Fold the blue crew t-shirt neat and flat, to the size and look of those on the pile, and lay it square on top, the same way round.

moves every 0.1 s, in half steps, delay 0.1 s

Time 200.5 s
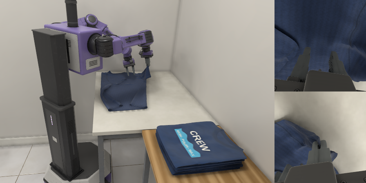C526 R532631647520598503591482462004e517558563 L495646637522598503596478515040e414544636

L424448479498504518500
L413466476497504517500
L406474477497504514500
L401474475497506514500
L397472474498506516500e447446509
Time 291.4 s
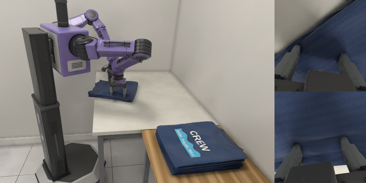C526 R476657550500600500599500488080e509558487 L460657599501600500562499421080e418537633

R507502485500468500500e496506476 L454504464500470503500
R506502486500470500500 L457504464500472503500
R504502487500474500500 L461502468500474500500
R503502489500478500500 L465502470500478500500
R500502492500482500500 L471502475500482500500
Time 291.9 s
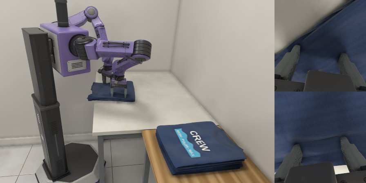C526 R477657548500600500600500508080e509558483 L452657592501600500576499435080e420531624

R500502494500486500500 L475504480500486503500
R501502496500490500500 L483504486500490503500
R500502497499492501500 L487504490500492503500
L493502493
hold
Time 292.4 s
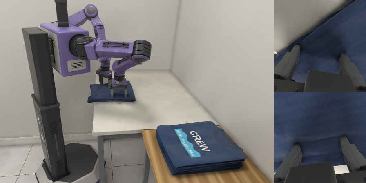C526 R477657547499600500599501516080e508558482 L448657589500600500581500441080e421529620

hold
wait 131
R497502500 L496504499e500504506
R494502500 L492504497
R490502498 L487504498
R487500498 L484502498
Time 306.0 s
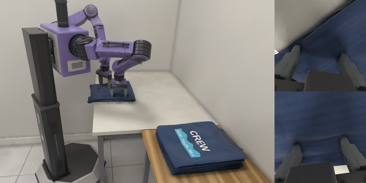C526 R477657547499600500599501516080e509558483 L447657588500600500581500441080e420529620

R487502496 L484502498
R489502497500500500500
hold
L496504499
hold
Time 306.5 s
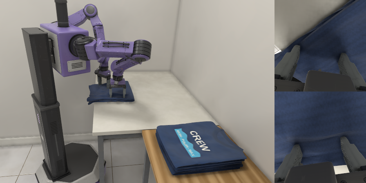C526 R475657546500600500599500516080e509558483 L446657588500600500581500441080e420528620

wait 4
R500496500 L497496500
R500488500 L497490500
R500474500 L497476500
R499462501 L499464501500502500500
R500450506e493480487 L504450507500510500500
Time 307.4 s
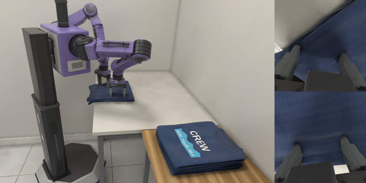C526 R475655546499600500599501516080e508557482 L445655588500600500581500441080e418526620

R503442514e495476489 L510442513500520500500
R507440521e496474493 L517440523500532500500
R508442528 L521442530500540500500
R509450530 L523450533500546500500e459504564
R509458533 L525458534500548500500
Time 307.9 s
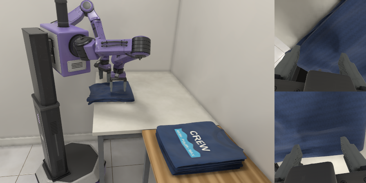C526 R476643550499600500599501516080e507551481 L448643592500600500569500427080e410523631

R509468527 L521470527500542500500
R505476520 L515478522500536500500
R504486510 L508486511500522500500
hold
hold
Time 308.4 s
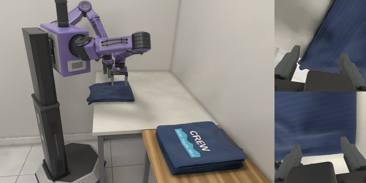C526 R477637554499600500599501516080e507548484 L452638597500600500548500412080e406525637

L500500500
hold
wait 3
B500500497
B500500490
B499500477
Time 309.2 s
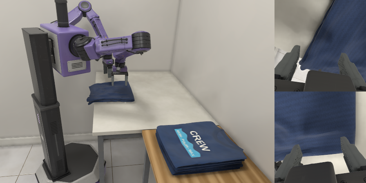C526 R477637554499600500599501516080e507548482 L452637596500600500547500412080e407525637

B498500464
R500500497 B498500453
L501500496 B497500443
B497500434
L501500499500502500500 B497500427
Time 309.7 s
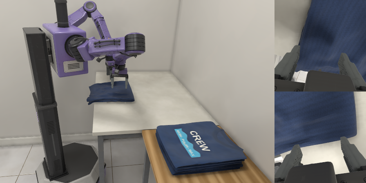C526 R478637539499600500600501501080e495548462 L459638585500600500533500406080e423525631

R499500499 B497500422
B496500419
R499500499 B496500417
B496500417
B496500419
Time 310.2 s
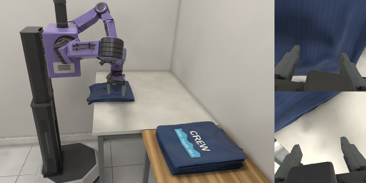C526 R474637512499600500596501473080e468548433 L469637562500600500505500400080e447525616

B496500423
B497500429
B497500437
B498500447
B498500458
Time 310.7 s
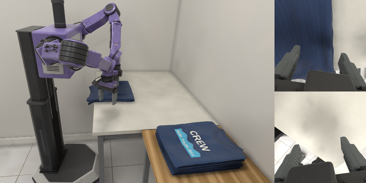C526 R463637490499600501586501449080e439548416 L471637539500600500480500402080e463525598

B499500469
L500500503 B499500481
R503500503 B498500493
L500500503500498500500 B492500503
B481500511
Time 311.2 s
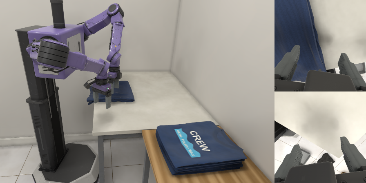C526 R459638484499600501582501443080e431548413 L470638532500600500472500404080e465525594

B468500517
R491496503 B457499521
L491496503 B447499525
B440498529
B434498531
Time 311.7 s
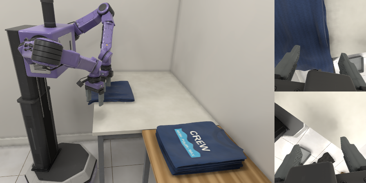C526 R443637491499600500586501449080e418548419 L450638540500600500479500402080e438525601

B431498534
B430498533
B432498534
R500500500 B435498531
B441498528
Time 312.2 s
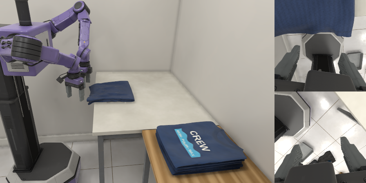C526 R412637500500600500591501459080e397548425 L414637550500600500491500400080e395525609

B450499524
B460499519
R504502499 L504502499 B471500513
B483500508
hold
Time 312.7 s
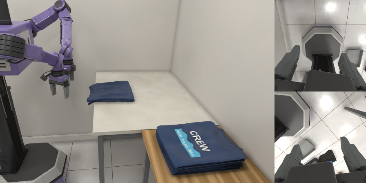C526 R393637504500600500594500466080e385548427 L391637553501600500498500400080e371525611

hold
hold
hold
hold
hold
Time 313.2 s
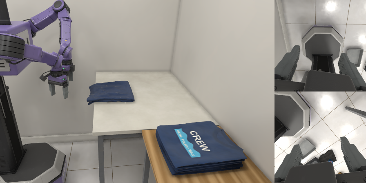C526 R393637504499600500594501466080e385548428 L391638553500600500498500400080e371525611

hold
hold
R504504504500498494500 L503504509504504496500
R504508510499496487500 L501508518510508490500
R505512514498496483500 L501510524514512486500
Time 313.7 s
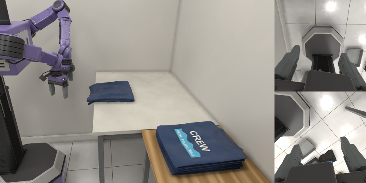C526 R393638504501600500594500466080e385548428 L391638554501600501498501400080e371524610

R507512516498496480500 L502512526517514486500
R510512516499496479500 L504512527517514486500
R510512516499494479500 L505514528517514486500
R510512516498494477500 L505512528517516483500
R510514519498494477500 L504514530517516483500e495490460
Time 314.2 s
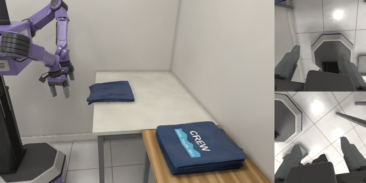C526 R395640507515599499594486470080e390547434 L392640559512599512489513402080e370520602

R510514519498494474500 L505514531520518483500
R511516520498494474503 L505514531520516483503
R512516519499494473500 L506514533522518482500
R514516520498492472500e527514546 L506514533523518481500
R514516520498492472500e529518550 L508516531524520479500e504508452
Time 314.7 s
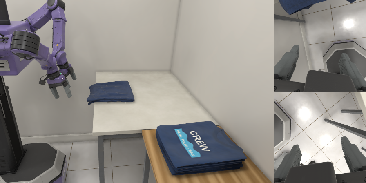C526 R397644511532595498591468474083e395548443 L393643566526594523479529407083e368519592

R512516521496492470500e529520556 L508516531524522479500e512522466
R515516522496492467500 L509518533526522478500e520532478
R515518524496492467500 L509518533525522476500e523538478
R515516524498492466500 L511518531526522475500e525542476
R515516524498492466500 L511516528526524475500e525548474
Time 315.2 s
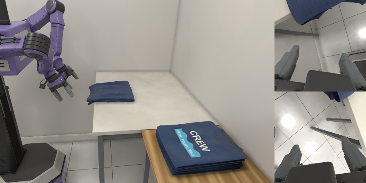C526 R400647515553585498583448480083e401552456 L395647573544583534472549417083e372525586

R515518522496492465500 L512516527529524475500e525552474
R517518523496490465500 L512516527529524475500e525558474
R517518523496490465500 L512516527529524475500e525562474
R517516523496490465503 L512516524529524475503e525566476
R517516523496492465500 L512516521529524475500e522568474
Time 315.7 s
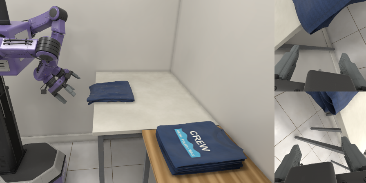C526 R404651520572569500569429487083e404561470 L398650578564566540469569434084e377536580

R515516522496492465500 L511516520529524475500e519572476
R515514522498492466500 L512514519527524476500e516572482
R515514519498492466500 L512514519527524476500e513576485
R515514519496492467500 L512514516526522478500e511576492
R514514517496492467500 L511514514525522476500e511572497
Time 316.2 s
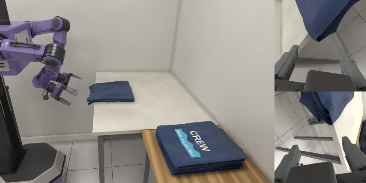C526 R407654525587549504549413492086e404572480 L400654583580546539473585455086e381551577

R512514519498490469500 L511512512523520478500e508572503
R511512517498492472500 L510512510524520479500e510568513
R512512516498492472500e494530514 L510512507523520481500e507566519
R511510514496494473500e487548510 L510512507522520482500e507564524
R511510514498494474500e486548505 L510512504519518482500e504560527
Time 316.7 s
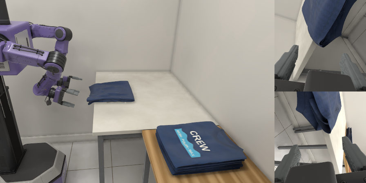C526 R410657528595530508530405496086e401581485 L403656585591526532482595474086e382565579

R510512513498494474500 L510512504519518482500e502558531
R511510512499494476500 L508510503520516483500e502552537
R510510510498494477500 L507510504519516485500e499552540
R510508510498494480500 L507510504517514486500e499546545
R510508510498494480503 L508510503516514485503e496546545
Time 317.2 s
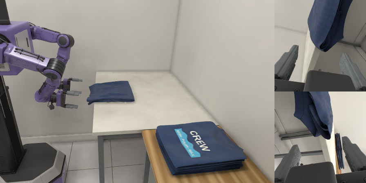C526 R412659531599513512513401498086e399590485 L404659585597511523491599489086e383577587

R508508509498494480500 L507510502516514485500e494544534
R508508509499496482500 L506508500514514486500e493538521
R504506504499496487500 L503506500511510492500
R501502504499498493500
hold
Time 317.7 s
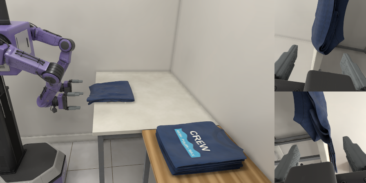C526 R414660532599501515501400500089e396595486 L406660586599500515500600500089e382583591

R500500500
hold
hold
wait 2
R503502497500500500505 L503504503500500500505
R507504496 L507510504
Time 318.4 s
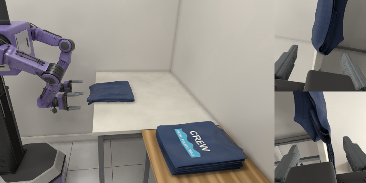C526 R414661532599500515500400500094e396595486 L406661586599500515500600500094e382583591

R514506497 L515516507
R521506502 L524518505
R530506505 L535518505e499504496
R539504506 L545514507e500502506
R548502507 L556510510e503494514
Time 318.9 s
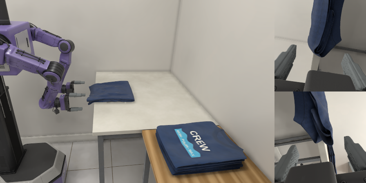C526 R419662532599500515500400500094e397593489 L411664587599500515500600500094e381584590

R555500508 L563506511e504490516
R558500508 L568502510e504490516
R558500508 L565500510e504490518
R552500508 L558500508e503492509
R544500508 L549500508
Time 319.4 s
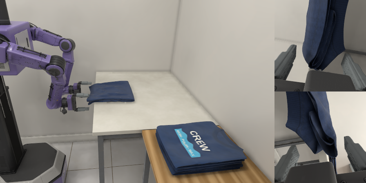C526 R430662534599500515500400500094e397587495 L424665589599500515500600500094e382583593

R532500505 L535500505
R523500503 L523498503
R511500500 L511500500
hold
L501500501
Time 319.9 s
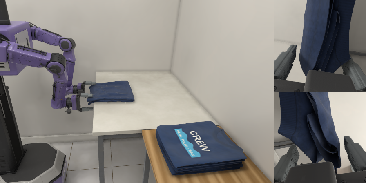C526 R435662535599500515500400500094e397585497 L430665590599500515500600500094e382582592

hold
R500500500
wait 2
R501496501500500500492 L500494500500500500494
R501492501500500500483 L500490500500500500484
R501488501 L496486499
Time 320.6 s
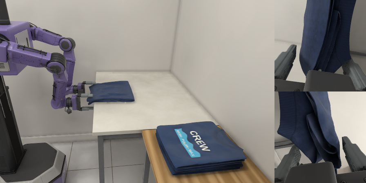C526 R435661535599500515500400500077e398585497 L430664590599500515500600500078e382581592

R500486500500500500491 L492486497500500500490
R499488499 L486486497
R496488499500500500489 L483486497499500499490
R496490499 L483486497
R494490500500500500488 L486488500500500500490
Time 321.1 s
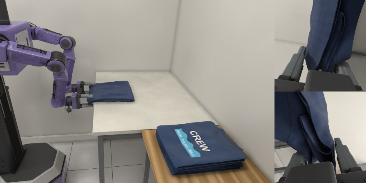C526 R435659535599500515500400500057e398582497 L427661589599500515500600500058e383579593

R496492499 L490488498500500500488
R496494499501500499490 L494488500500500500490
L497488500500500500488
R497498500500500500490 L497490500500500500490
R500498500500500500490 L500492500500500500490
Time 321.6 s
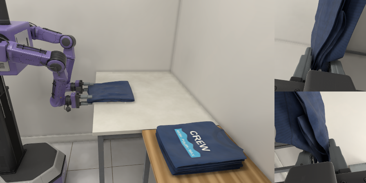C526 R434658535599500515500400500025e399582496 L426659589599500515500600500028e383576594

R500498500500500500490 L500494500500500500490
R500502500 L500496500501500499490
R500502500500500500497 L500498500500500500492
L500500500
hold
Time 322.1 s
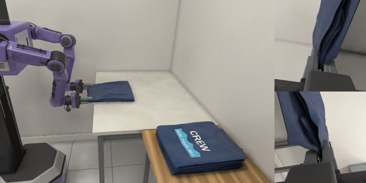C526 R434658535599500515500400500013e399582496 L426658589599500515500600500013e383576594

R500500500500500500493 L500500500500500500494
R500500500500500500493 L500500500500500500494
R500500500500500500495 L500500500500500500494
R500500500500500500495 L500500500500500500494
R500500500500500500495 L500500500500500500495
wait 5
Le500506523
L499500499e498510552
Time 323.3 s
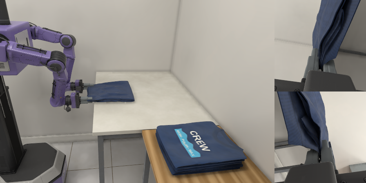C526 R434658535599500515500400500009e399582496 L426658589599500515500600500011e383576595

Le493518582
Le487522590
Le480530592
Le476530587
Le470532584
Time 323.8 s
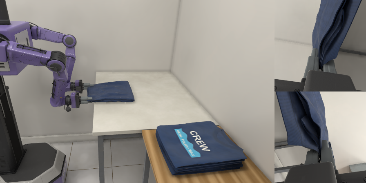C526 R434658535599500515500400500009e399582496 L425658589599500516500600500011e381581612

Le469530574
R500496500499500504500 L501496501500502503500
R500492500497500508500 L501490501500502508500
R500480500497500517500 L503480500497500517500
R503472500497500525500 L504470501497500525500
